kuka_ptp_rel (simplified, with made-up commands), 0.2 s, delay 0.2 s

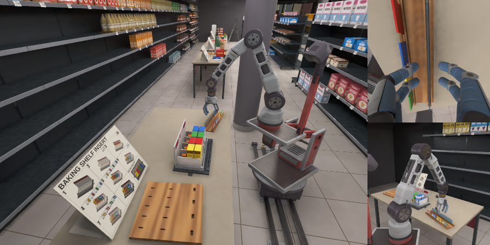R joints 46 21 125 0 34 7, 596 -311 71, 0 0 -100, 59 -80 0, 39, tips 18 -27 147, 18 28 146, -18 29 146, -18 -29 146. Torso joints 368. Base. Camera 1408 766 747, -41 -77 -49, -87 48 -4

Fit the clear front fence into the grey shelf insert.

PTP_REL {A1 -0.07, A2 0.65, A3 0.20, A4 0.00, A5 -0.85, A6 0.07}
GRIP(25.0)
SET_thumb({thumb_x 0.0, thumb_y 2.7, thumb_z 0.0})
SET_index({index_x 0.0, index_y -2.5, index_z 0.0})
SET_middle({middle_x 0.0, middle_y -2.0, middle_z 0.0})
SET_ring({ring_x 0.0, ring_y 2.0, ring_z 0.0})
